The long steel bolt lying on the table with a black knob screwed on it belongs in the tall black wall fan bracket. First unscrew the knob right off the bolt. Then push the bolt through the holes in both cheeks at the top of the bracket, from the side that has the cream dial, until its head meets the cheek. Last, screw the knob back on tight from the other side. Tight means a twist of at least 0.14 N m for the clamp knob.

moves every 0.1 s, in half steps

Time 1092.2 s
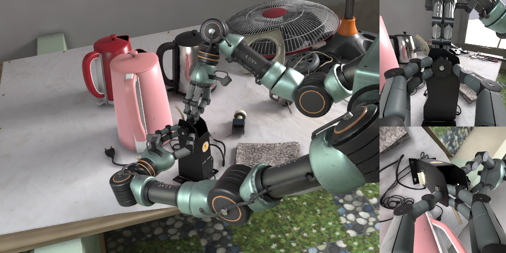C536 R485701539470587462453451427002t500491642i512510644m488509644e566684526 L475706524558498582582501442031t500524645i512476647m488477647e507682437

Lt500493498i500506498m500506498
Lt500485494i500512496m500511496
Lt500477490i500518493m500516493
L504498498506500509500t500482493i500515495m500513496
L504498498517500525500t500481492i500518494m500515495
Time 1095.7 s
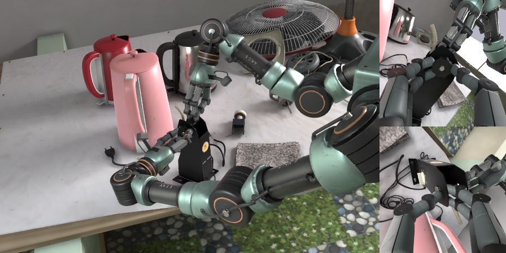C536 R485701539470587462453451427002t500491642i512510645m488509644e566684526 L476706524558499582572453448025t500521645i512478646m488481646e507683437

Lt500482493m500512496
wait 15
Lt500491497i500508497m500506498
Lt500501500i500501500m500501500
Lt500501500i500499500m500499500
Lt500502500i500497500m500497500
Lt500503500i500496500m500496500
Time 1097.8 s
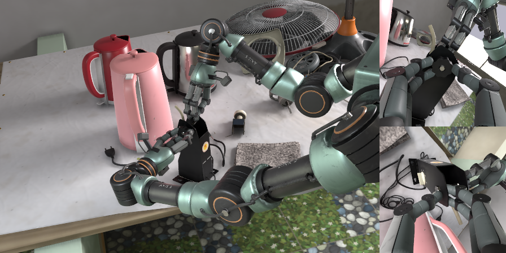C536 R485701539470587462453451427002t500491642i512510644m488509644e566684526 L476706524558499582573455448030t500524645i512475647m488478646e507682437

Lt500508500i500492500m500490500
Li500494500m500491500
hold
hold
Lm500499500
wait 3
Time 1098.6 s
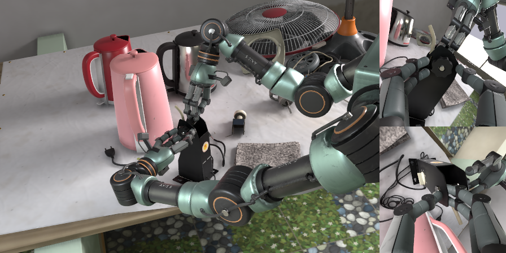C536 R485701539470587462453451427002t500491642i512510644m488509644e566684526 L476706524558499582573455448045t500532645i512469647m488469646e507682437

L503496499474500465500
L503496499449500431500
L504496498440500418500
L503496499441500417500
L501496498441500417500
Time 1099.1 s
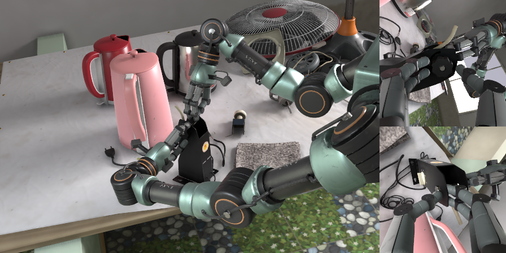C536 R485701539470587462453451427002t500491642i512510644m488509644e566684526 L476706524557499582525405481045t500532645i512469647m488469646e508683436

L501496498438500417500
L501498498438500414500
L502498501438500414500
L502496501438502414500
L503496499441502417500
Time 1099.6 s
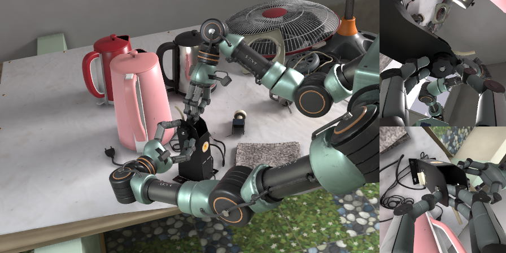C536 R485701539470587462453451427002t500491642i512510644m488509644e566684526 L475705524558501581451420535045t500532645i512469647m488469646e507682437

L503498499439500415500
L503500499438500414500
L503498499438500417500
L503498499438500417500
L503498499438500414500
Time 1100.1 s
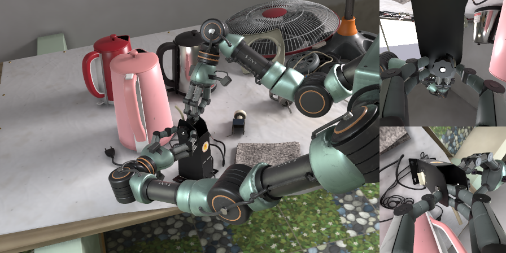C536 R485701539470587462453451427002t500491642i512510644m488509644e566684526 L475706524558501581419505558045t500532645i512469647m488469646e507682437

L503498499439502415500
L503498499439502415500
L503498499439500415500
L504498498438500414500
L504498498438500417500
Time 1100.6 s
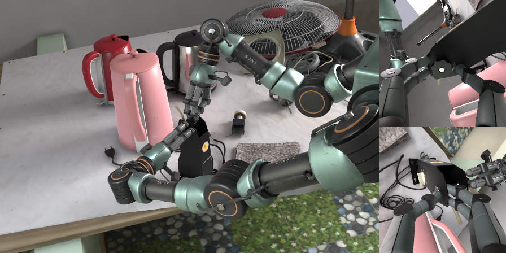C536 R485701539470587462453451427002t500491642i512510644m488509644e566684526 L475706524559500580459586531045t500532645i512469647m488469646e505679438

L504498498440500418500
L504498498440500418500
L504498498439502415500
L504498498441502417500
L504496498439500415500
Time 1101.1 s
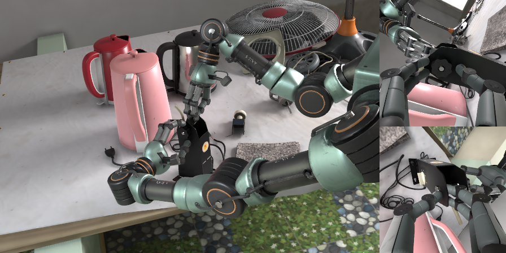C536 R485701539470587462453451427002t500491642i512510644m488509644e566684526 L475706524559498580533591477045t500532645i512469647m488469646e504678439

L507496497440500418500
L507496497439500415500
L504496498439500415500
L504498498439500415500
L503496499442500422500
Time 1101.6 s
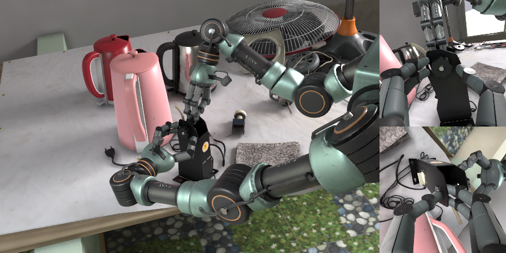C536 R485701539470587462453451427002t500491642i512510644m488509644e566684526 L476706524558498581578528445045t500532645i512469647m488469646e506681437

L503496499465500450500
L503496499487500483500
hold
L504498498500500500500
hold
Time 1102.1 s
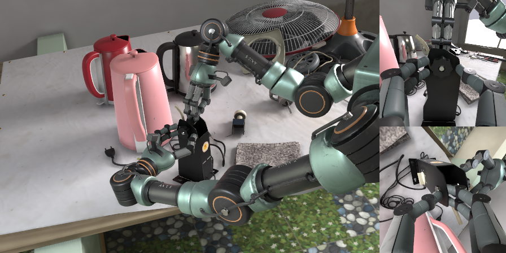C536 R485701539470587462453451427002t500491642i512510644m488509644e566684526 L476706524558498582582501442045t500532645i512469647m488469646e507682437

hold
Lt500493500i500508500m500507500
Lt500489500i500512500m500512500
Lt500489500i500512500m500512500
Lt500489500i500512500m500512500
Lt500495498i500505498m500503499
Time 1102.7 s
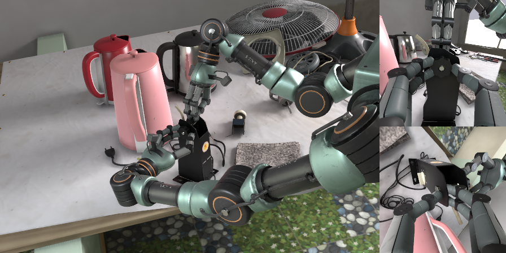C536 R485701539470587462453451427002t500491642i512510644m488509644e566684526 L476706524558498582582501442027t500523646i512478648m488479647e507682437

Lt500484493i500513494m500511495
Lt500473486i500521490m500519491
Lt500472486i500523490m500520491
L503496499504500505500t500473487i500523491m500520492
L501496498513500517500t500479492i500519494m500515495
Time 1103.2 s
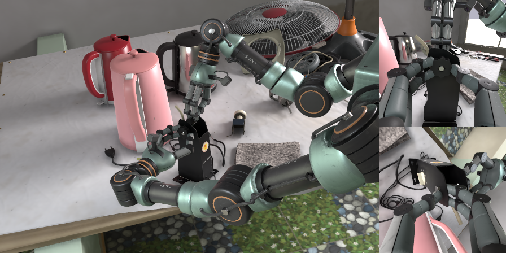C536 R485701539470587462453451427002t500491642i512510645m488509644e566684526 L476706524558498582581505442025t500521644i512478646m488480646e507682437

L501496498522500530500t500480492i500518494
L501496498529500541500
L503496499533500549500
L503498499537500551500
L503498499538500549500
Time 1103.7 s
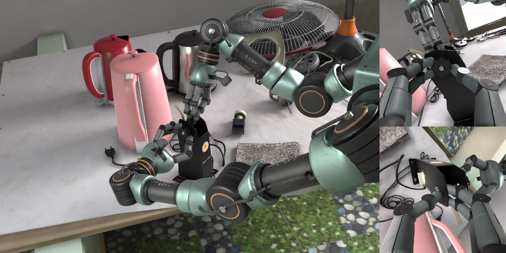C536 R485701539470587462453451427002t500491642i512510644m488509644e566684526 L476706524559498581570553451025t500521644i512478646m488480646e506681438

L504496498534500547500
L504496498535500550500
L501496498537500551500
L501496498535500550500
L502496497533500549500
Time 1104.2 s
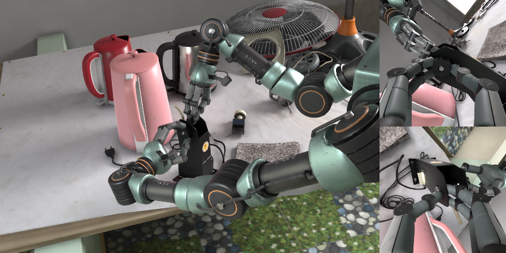C536 R485701539470587462453451427002t500491642i512510644m488509644e566684526 L475706524559499581536590475025t500521645i512478646m488480646e505679438

L504496498536500548500
L504496498536500548500t500479491i500520493m500516494
L503496499536500548500i500519493
L503498499537500551500t500480492i500518494m500515495
L504496498535498550500
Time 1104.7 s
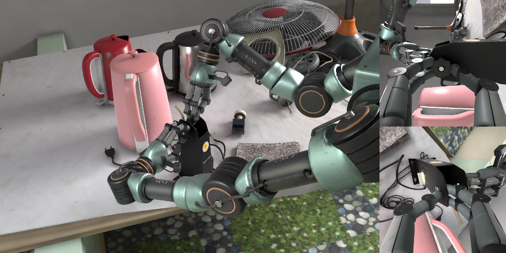C536 R485701539470587462453451426002t500491642i512510644m488509644e566684526 L475706525560499580491599507025t500521645i512478646m488480646e504678439

L504496498535498550500
L502498497536500548500
L501498498536500548500t500479491i500520493m500516494
L503498499535500550500t500476490i500522492m500518494
L504498498535500550500t500473487i500524490m500520492
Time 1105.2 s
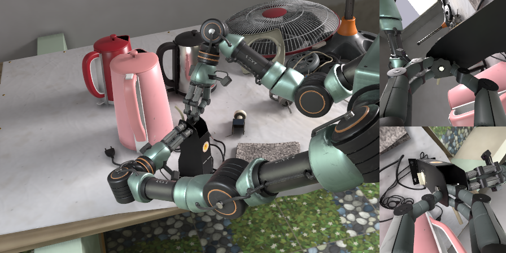C536 R485701539470587462453451426002t500491642i512510644m488509644e566684526 L475706525560500580450578537024t500521644i512478646m488481646e505679439

R503498499500500500500 L504496498500500500500t500472487i500526490m500521492
L503498499
hold
hold
hold
Rt500510497
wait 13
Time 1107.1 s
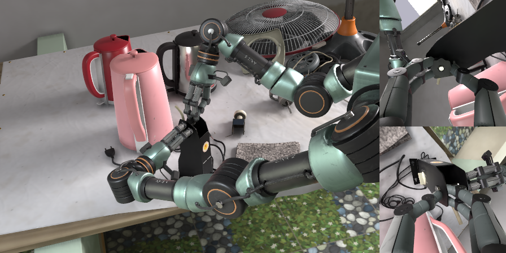C536 R485701539471588462453453426002t500491643i512509644m488509644e565683526 L475706525560500580453581535024t500521644i512478646m488480646e504678439

L504498498502500504500
L504498498505500508500
L504498498505500508500
L504498498505500508500
L504498498504500505500
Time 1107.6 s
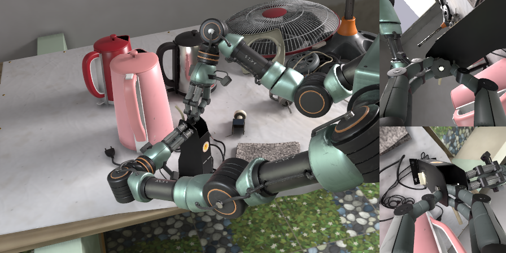C536 R485701539471588462453453426002t500491643i512509644m488509644e565683526 L475706525560500580449578538024t500520644i512478647m488480646e505678439

hold
hold
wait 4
L503498499502500504500
L503498499505498508500
L504498498505498508500
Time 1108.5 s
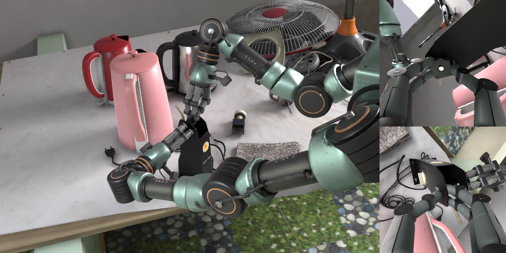C536 R485701539471588462452453426002t500491643i512509644m488509644e565683526 L475706525559500580447575540024t500520644i512478647m488480646e505679439

L504498498503500507500
L503498499502500504500
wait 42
Lt500474488i500527489
hold
hold
hold
hold
hold
hold
hold
hold
hold
hold
hold
hold
hold
hold
Lt500482493i500518494m500514495
Lt500496499i500505499m500503499
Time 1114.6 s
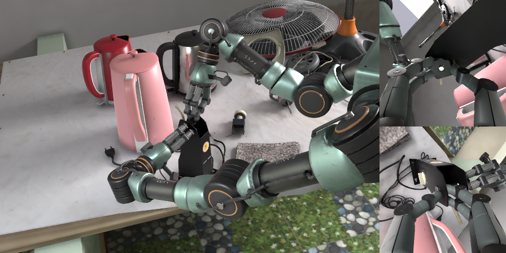C536 R485701539471588462452453426002t500491643i512509644m488509644e565683526 L475706525559500580445573540024t500521645i512478647m488480646e505679439

Lt500501500i500499500m500499500
Lt500502500i500498500m500498500
Lt500503500i500497500m500497500
Lt500505500i500496500m500494500
Lt500511501i500491500m500488500
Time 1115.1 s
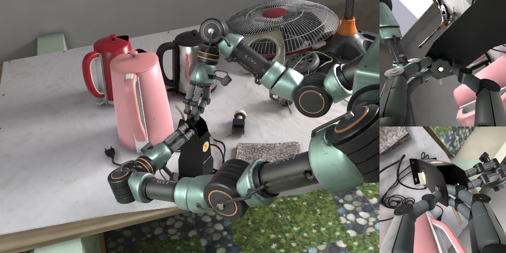C536 R485701539471588462452453426002t500491643i512509644m488509644e565683526 L475706525559500581445573540034t500525645i512473647m488475647e505679438

Li500493500m500488500
R501500498 Lm500493500
Lm500498500
L500496493
L487496475m500501500
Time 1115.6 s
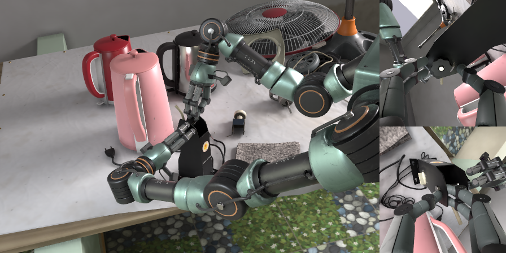C536 R485701539471588462452453426002t500491643i512509644m488509644e565683526 L475706524559500581445573541050t500534646i512467647m488466647e505679438

L475496464
L477496462
L482496468
L483496471
L482496472
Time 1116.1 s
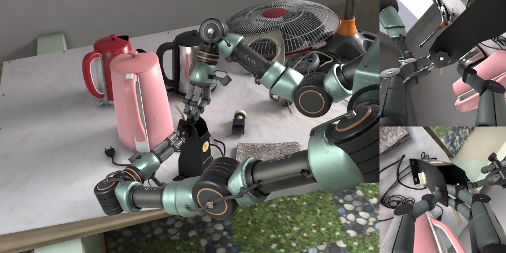C536 R485701539471588463452453426002t500491643i512509644m488509644e565683526 L468706515559500581445573541050t500534646i512467647m488467647e499675435

L488496474e461434509
Le472450506
L504496493
L507498497
hold
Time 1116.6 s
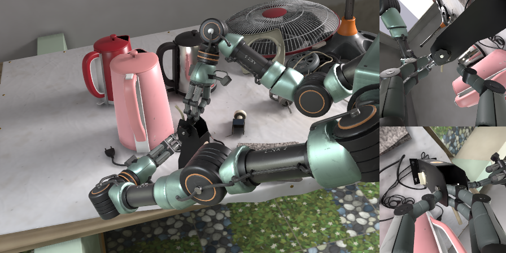C536 R485701539471588462452453426002t500491643i512509644m488509644e565683526 L466706512559500581445573541050t500534646i512467647m488467647e494666436

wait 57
R501498498t500508497i500484490m500484490
Rt500503499i500494497m500494497
R501496498t500499500i500501500m500501500
R501492498t500498500i500502500m500502500
R504486500494500506500t500496500i500503500m500503500
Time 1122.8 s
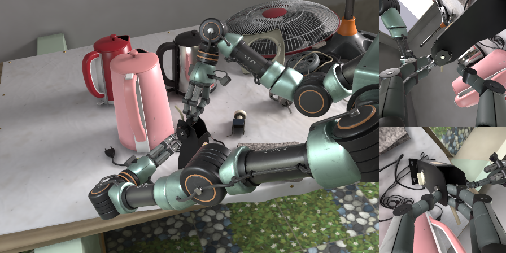C536 R484700538470587461453451426005t500489643i512512645m488510645e565683526 L466706512559500581445573541050t500534646i512467647m488467647e494666436

R505476503489500510500t500495500i500503500m500504500
R507470507484498514500t500487501i500513500m500513501 Le499496502
R510466511484494518500t500478502i500521501m500522501
R520474522497476528500t500472503i500528502m500528502
R528484534512458538500t500470502i500529501m500531501
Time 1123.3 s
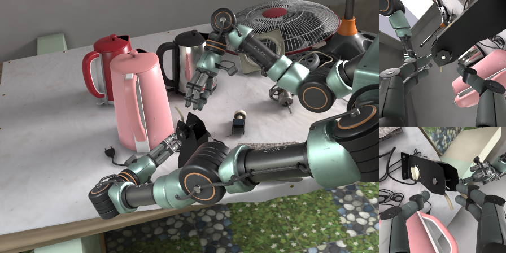C536 R487694542460578451473439426054t500464645i512535647m488534647e570685533 L466706512559500581445573541050t500534646i512467647m488467647e494665436

R533492542520448543500
R531496538524446545500t500488500i500512500
R523510524525446546500
R512522507524446545500
R505528496524446545500i500501500
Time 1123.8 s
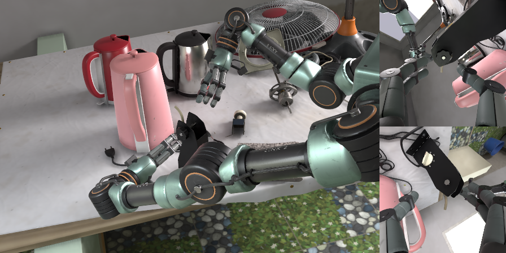C536 R493696549455571445535458416087t500448646i512551647m488551646e579688541 L466706512559500581445573541050t500534646i512467647m488467647e494665436

R503532492525446546500
R502534489524446548500
R501534491524446545500
R500526493520458536500
R500518493514470527500
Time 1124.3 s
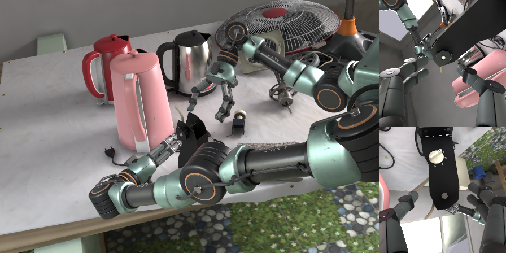C536 R492704546455565438578496438087t500448646i512551647m488552646e582691541 L466706512559500581445573541050t500534646i512467647m488467647e494665436

R501508494508484514500
hold
hold
hold
R496508488500504500500
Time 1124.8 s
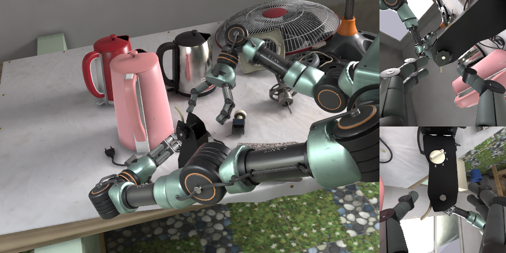C536 R492705546455564438581500442087t500448646i512551647m488552646e582691540 L466706512559500581445573541050t500534646i512467647m488467647e494665436

R489520477500508500500
R482528465500510500500
R479534459500512500500
R474538458
R472538462500504500500
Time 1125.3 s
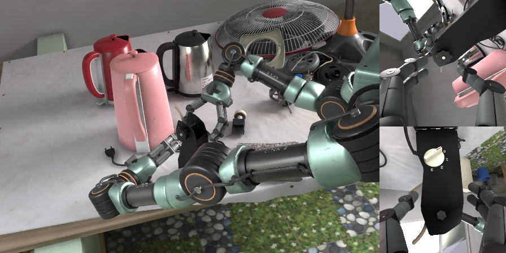C536 R486715536451564441576500436087t500448646i512551647m488552646e582695531 L466706512559500581445573541050t500534646i512467647m488467647e494665436

R477530469
R483522478
R493510489
hold
hold
hold
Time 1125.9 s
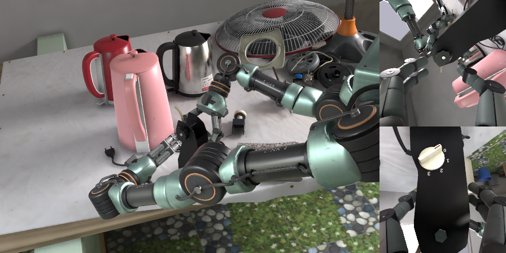C536 R483719532450564442576500435087t500448646i512551647m488552646e580695527 L466706512559500581445573541050t500534646i512467647m488467647e494665436

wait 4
R502496501
hold
hold
hold
Rt500508500i500493500m500491500
Rt500512500i500489500m500488500
Ri500489500m500488500
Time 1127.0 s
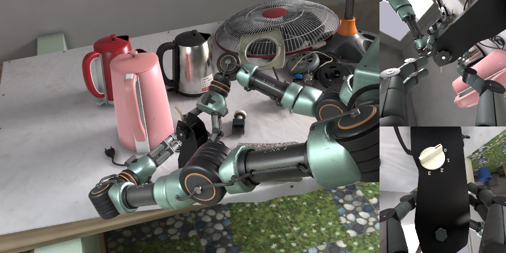C536 R483719533450564442576500435076t500453646i512547647m488546646e580695527 L466706512559500581445573541050t500534646i512467647m488467647e494665436

Ri500489499m500488500
R501498498t500498500i500497500m500496500
Rt500512499i500488499m500487499
Rt500525495i500480497m500479497
Rt500530493i500477496m500476496
Rt500533491i500472494m500471494
hold
Rt500532492
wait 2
